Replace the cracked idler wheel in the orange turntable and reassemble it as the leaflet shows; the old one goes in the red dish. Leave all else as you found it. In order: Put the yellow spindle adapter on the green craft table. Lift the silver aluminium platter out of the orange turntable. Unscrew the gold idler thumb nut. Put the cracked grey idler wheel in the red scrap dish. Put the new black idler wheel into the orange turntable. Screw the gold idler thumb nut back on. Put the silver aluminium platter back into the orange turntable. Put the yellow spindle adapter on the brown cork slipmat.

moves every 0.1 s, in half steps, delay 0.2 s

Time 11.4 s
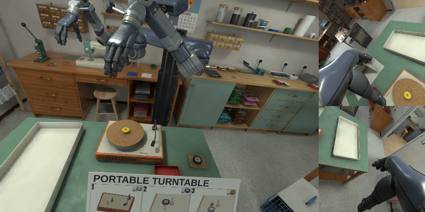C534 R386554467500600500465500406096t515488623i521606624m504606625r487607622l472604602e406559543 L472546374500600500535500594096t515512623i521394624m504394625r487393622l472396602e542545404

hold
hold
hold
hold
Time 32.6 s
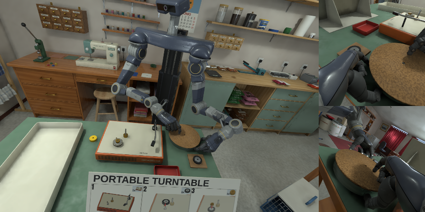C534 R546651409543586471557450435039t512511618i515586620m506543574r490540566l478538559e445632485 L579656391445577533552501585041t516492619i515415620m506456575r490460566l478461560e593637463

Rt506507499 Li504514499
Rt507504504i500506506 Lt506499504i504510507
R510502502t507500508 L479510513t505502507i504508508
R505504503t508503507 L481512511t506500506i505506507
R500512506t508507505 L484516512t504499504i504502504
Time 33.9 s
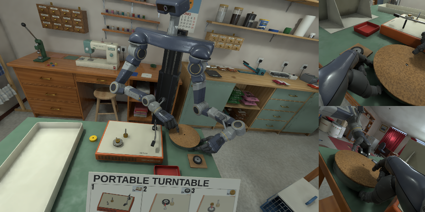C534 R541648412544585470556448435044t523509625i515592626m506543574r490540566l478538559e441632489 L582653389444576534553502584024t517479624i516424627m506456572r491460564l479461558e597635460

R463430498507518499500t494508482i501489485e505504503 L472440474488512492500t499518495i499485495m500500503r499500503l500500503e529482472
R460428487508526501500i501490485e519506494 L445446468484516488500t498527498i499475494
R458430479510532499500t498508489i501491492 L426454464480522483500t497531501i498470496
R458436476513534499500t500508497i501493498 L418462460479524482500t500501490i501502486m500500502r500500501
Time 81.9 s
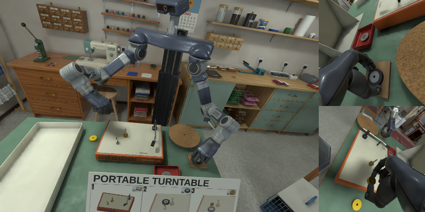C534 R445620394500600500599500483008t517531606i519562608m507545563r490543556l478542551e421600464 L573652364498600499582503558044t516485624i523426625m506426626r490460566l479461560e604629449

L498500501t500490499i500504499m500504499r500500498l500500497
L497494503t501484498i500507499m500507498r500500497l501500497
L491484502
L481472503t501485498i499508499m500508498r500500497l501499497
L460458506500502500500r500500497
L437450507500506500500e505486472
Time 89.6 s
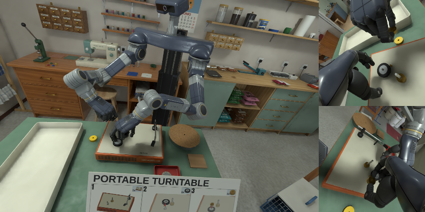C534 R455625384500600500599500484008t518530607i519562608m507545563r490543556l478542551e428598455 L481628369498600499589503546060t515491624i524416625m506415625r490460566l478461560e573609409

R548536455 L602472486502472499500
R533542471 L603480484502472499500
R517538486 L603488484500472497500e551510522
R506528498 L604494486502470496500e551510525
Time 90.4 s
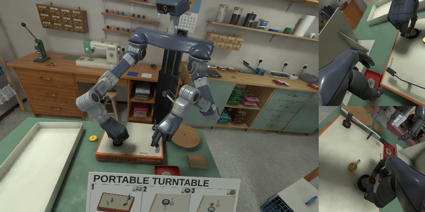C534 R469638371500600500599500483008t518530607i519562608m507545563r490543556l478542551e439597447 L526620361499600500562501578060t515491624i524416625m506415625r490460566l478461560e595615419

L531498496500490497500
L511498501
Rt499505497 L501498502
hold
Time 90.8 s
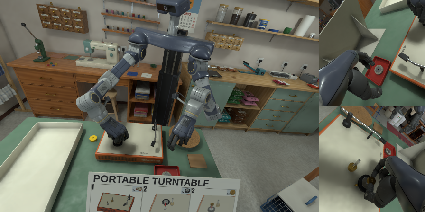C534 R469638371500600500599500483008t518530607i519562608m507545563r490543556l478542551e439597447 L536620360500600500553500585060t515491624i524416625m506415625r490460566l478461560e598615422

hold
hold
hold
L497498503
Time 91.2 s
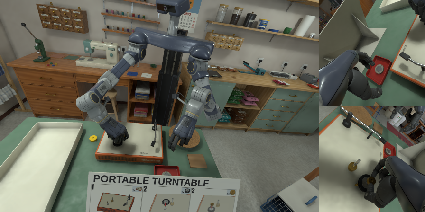C534 R469638371500600500599500483008t518531606i519562608m507545563r490543556l478542551e439597447 L536620360500600500553500585060t515491624i524416625m506415625r490460566l478461560e598615422

hold
hold
hold
R500502503
R500506503
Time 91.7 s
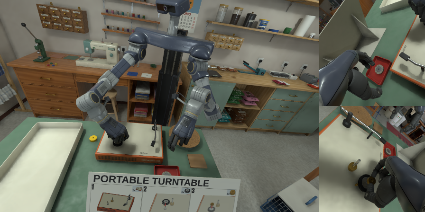C534 R469638371500600500599500483008t518531606i519562608m507545563r490543556l478542551e439597447 L536620360500600500553500585060t515491624i524416625m506415625r490460566l478461560e598615421

R501508502
R501510502
R500510503
R500506503
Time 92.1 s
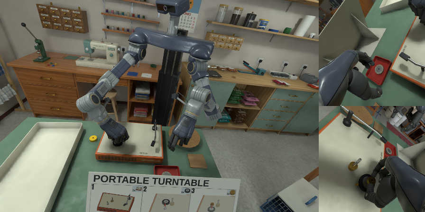C534 R469640370500600500599500483008t518531606i519562608m507545563r490543556l478542551e440597447 L536620360500600500553500585060t515491624i524416625m506415625r490460566l478461560e598615421

hold
hold
hold
R500500503
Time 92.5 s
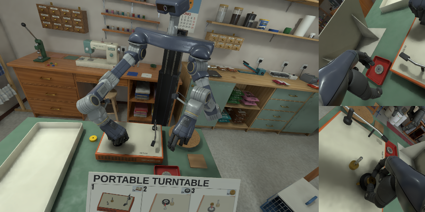C534 R469641370500600500599500483008t518530606i519562608m507545563r490543556l478542551e440598447 L536620360500600500553500585060t515491624i524416625m506415625r490460566l478461560e598615421

hold
R501502502
R501502502
hold
hold
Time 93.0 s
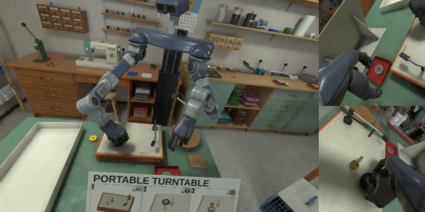C534 R469642370500600500599500483008t518530606i519562608m507545563r490543556l478542551e440598447 L536620360500600500553500585060t515491624i524416625m506415625r490460566l478461560e598615421

R501502502500514500500t500508497i501490495r499500500
R500502503500532500500t500510496i501489494
R500502503500560500500
R498502501500584500500e472558559
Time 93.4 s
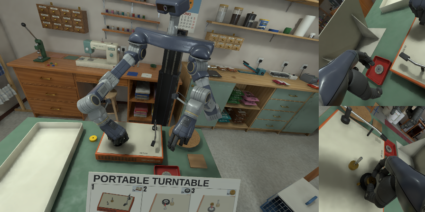C534 R469642370500600500596500473008t517530606i518562608m507545563r490543556l478542551e438601450 L536620360500600500553500585060t515491624i524416625m506415625r490460566l478461560e598615421

R498502501500600500500t501510495
R500502503500606500500
R500502503499606498500
R501502504499606498500
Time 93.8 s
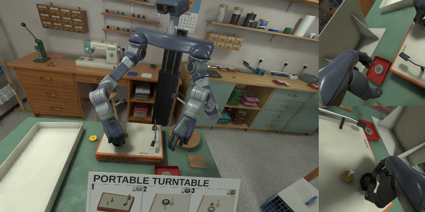C534 R468642371499600501556501417008t517530606i518562608m507545563r489543556l478542551e434613462 L536620360500600500553500585060t515491624i524416625m506415625r490460566l478461560e598615421

R501502504499608498500
R501500504500610500500
R501500504500612500500
R503500503498612501500e556482449
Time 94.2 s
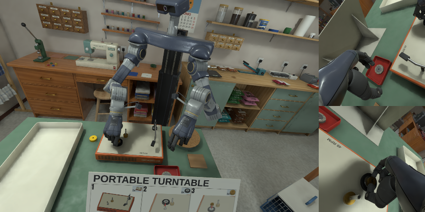C534 R468642371500600500480500402008t517531606i518562608m507545563r489543556l478542551e441619463 L536620360500600500553500585060t515491624i524416625m506415625r490460566l478461560e598615421

R503500503498608501500
R503500503500600500500t501509496i502490495 L500500503
R503500503500576500500t501504498i501496498
R503500503501546502500t500499500i500501500
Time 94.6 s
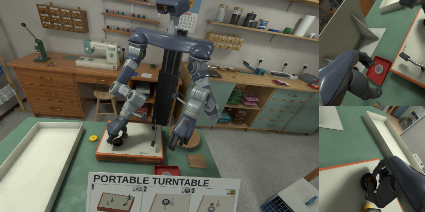C534 R468642372500600500416500445008t517531606i518562608m507545563r489543556l478542551e454614452 L536620360500600500553500585060t515491624i524416625m506415625r490460566l478461560e598615421

R501500502501512502500t501498500i500502500
R500500503500484500500t500496500i499503500
R497500503500450500500t500496500e460518527
R497500503500420500500t500498500i500502500
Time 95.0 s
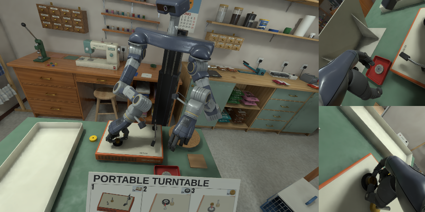C534 R469642371500600500410500457011t517529606i518565608m507545563r489543556l478542551e457613450 L536620360500600500553500585060t515491624i524416625m506415625r490460566l478461560e598615421

R496498501500402500500i500502500m500499502r500499502l500499501
R498498501500394500500m500499506r500499504l500498504
R500498500500390500500r501497504l501497504e442508546
R500500500500388500500i500500499m500500506r500499506l501499505
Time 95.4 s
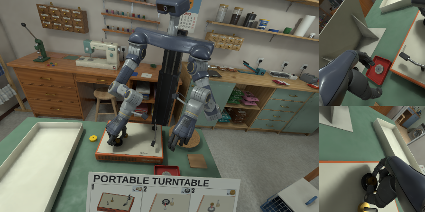C534 R468642371500600501457500409014t517527606i517567608m507544565r490542557l478541552e445618461 L536620360500600500553500585060t515491624i524416625m506415625r490460566l478461560e598615421

R497498500499392498500m500500506r500499503
R499498498499394498500r500500503l500500503
R499498498500394500500r500500502
R499496498502394499500r500500502l500500502
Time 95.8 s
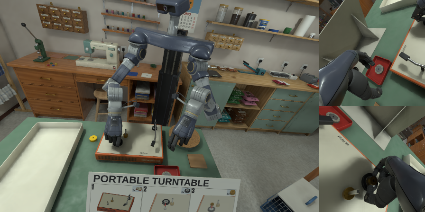C534 R468643371499600500537501407014t517527606i517567607m507544573r490540562l478540557e435615464 L536620360500600500553500585060t515491624i524416625m506415625r490460566l478461560e598615422

R502496499500398497500r500500502
R503496500500400497500t501501500m500500501r500500502l501500502
R504496502499420498500t501505500i501496500
R504496502499448498500
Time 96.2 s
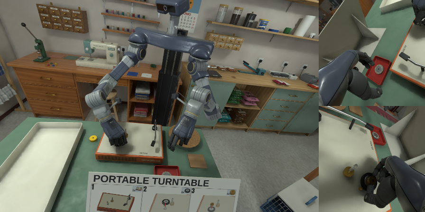C534 R468642370499600500591501459014t517527606i517567607m507544574r490540565l478539559e436603453 L536620360500600500553500585060t515491624i524416625m506415625r490460566l478461560e598615422

R501498504500482500500t500499500i500496500
R500498503500512500500i500496501
R500500503500546500500i500496501
R497500503500576500500t500501500i500500499e469554556
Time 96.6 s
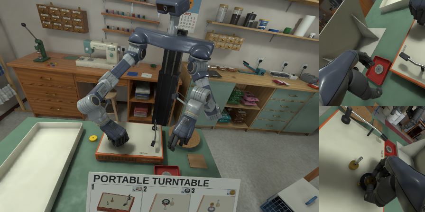C534 R469642370500600500597500476011t517527607i518563608m507544574r490540566l479539560e438599449 L536620360500600500553500585060t515491624i524416625m506415625r490460566l478461560e598615422

R495500504500594500500t501506498i501497497m500500498r500500499l500500498
R497500505500602500500t501510497i501494496m500500497r500500497e502564557
R500498506499606498500t501511496i502491496l501500497
R501498504499606498500t501509496m500500497r500500497
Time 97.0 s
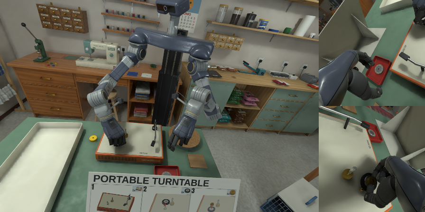C534 R468642371499600501563501422009t517529606i518562607m507544573r490540565l479539559e434612461 L536620360500600500553500585060t515491624i524416625m506415625r490460566l478461560e598615421

R501498504500606500500t502510496i502489495m500500497r500500497l501501497
R501498504500608500500m500500497
R504498505498610501500m500500497r500500497l500500498
R504498505500610500500t501510495m500500497r500500497l500500498
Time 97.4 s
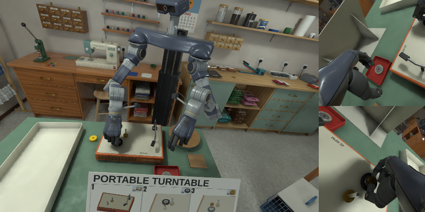C534 R468642371501600500488500401008t517530606i518562608m507544569r490540561l479540555e441619464 L536620360500600500553500585060t515491624i524416625m506415625r490460566l478461560e598615421

R503498503500608500500
R503498503501604502500m500500497r500501497l500501498
R504498502501588502500t501506497i501493497m500500499r500500499l500500499
R504498502501558502500t500501500i500499500m500500501r500500501l500500501
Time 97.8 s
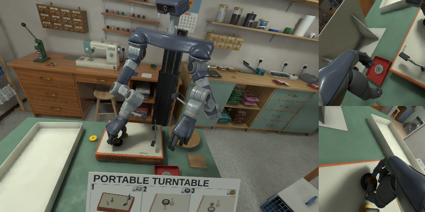C534 R468642372500600499420500440008t517530607i518562608m507544566r490540558l479540553e454616455 L536620360500600500553500585060t515491624i524416625m506415625r490460566l478461560e598615421

R503498503503532500500t501498500i500501500
Rt501497501i500503500
Rt500496500i500503499
R500498503500500500500
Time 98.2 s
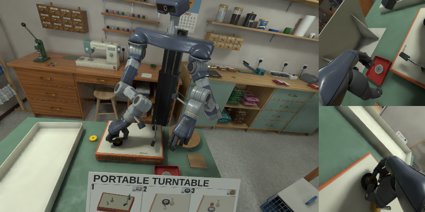C534 R468642372500600500406500465011t517529607i518564608m507544567r490540559l478540554e460612449 L536620360500600500553500585060t515491624i524416625m506415625r490460566l478461560e598615421

R500498503
Rt500500499i500501500m500500503r500500502l500500502
Rm500499505r500500504
Rm500500505r500500504l500500503
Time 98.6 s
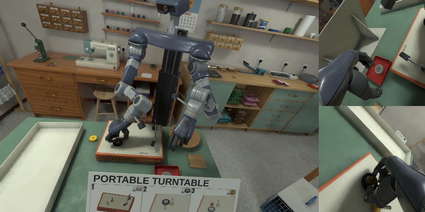C534 R469642372500600499406500466014t517526607i518566607m507544567r490540560l478540554e460612449 L536620360500600500553500585060t515491624i524416625m506415625r490460566l478461560e598615421

R497500503m500500504r500501503
Rr500500502l500500502
Rm500500502r500500502
hold
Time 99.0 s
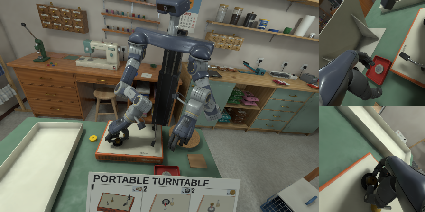C534 R468642372500600500406500465014t517526606i518567608m507544573r490541564l478540557e460612449 L536620360500600500553500585060t515491624i524416625m506415625r490460566l478461560e598615421

Rr500500502l501499502
R500498503500498500500
R498498504500488500500l501499501
R498498504500472500500e475510514
R497500503500444500500
R496500501500418500500
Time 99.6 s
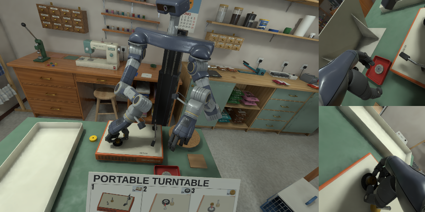C534 R468642372500600500409500459014t517526606i518567608m507544574r490540566l479539560e458614451 L536620360500600500553500585060t515491624i524416625m506415625r490460566l478461560e598615421

R496500501500402500500
R498498501500394500500e441520551
R500498500500390500500
R500498500500388500500
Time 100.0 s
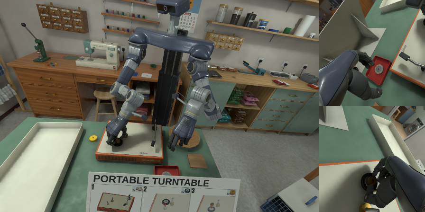C534 R468643371500600500450500413014t517526606i518567608m507544574r490540566l479539560e446620461 L536620360500600500553500585060t515491624i524416625m506415625r490460566l478461560e598615421

R500498500500390500500
R499498498499394498500
R499498498500396497500
R500498500502396499500
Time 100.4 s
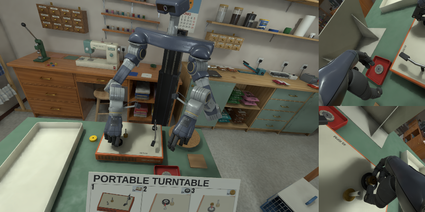C534 R468643371498600500530501405014t517526606i518567608m507544574r490540566l479539560e437617464 L536620360500600500553500585060t515491624i524416625m506415625r490460566l478461560e598615422

R503498500502396499500
R503496500500400497500t501501500i500499500
R504496502500422497500t500505500i500495500
R503496503499452498500
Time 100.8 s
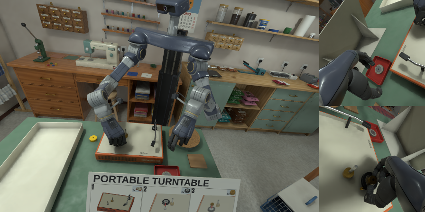C534 R468643371499600500588501453014t517526606i518567608m507544574r490540566l479539560e437604453 L536620360500600500553500585060t515491624i524416625m506415625r490460566l478461560e598615422

R500498503500486500500t500504500i500495500
R500498503500516500500t500499500i500499500
R497500503498548501500t501503498i501496498m500500499r500500498l500500499e475538538
R495500504498578501500t501508496i502492495m500500497r500500497l500500497
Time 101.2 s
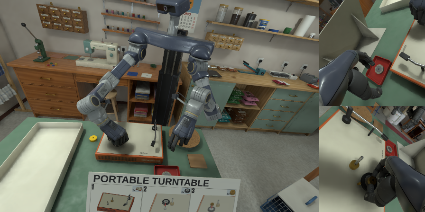C534 R469642370500600500598500478009t517529607i518563608m507544574r490540566l479539560e439600449 L536620360500600500553500585060t515491624i524416625m506415625r490460566l478461560e598615422

R497500505500596500500t501510496i502490495
R498498504499602498500m500500497r500500497
R498496504499604498500t501509496i501489495m500500497r500500497l501501497
R498496504499606498500t502510496m500500497
